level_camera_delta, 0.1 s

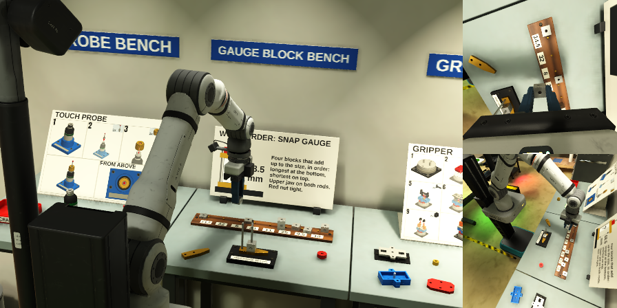R 39 726 1587, 0 100 1, 40 -1 92, 23. Camera 847, 1 35 94, 100 -3 0

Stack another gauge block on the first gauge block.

R515481448499492500477
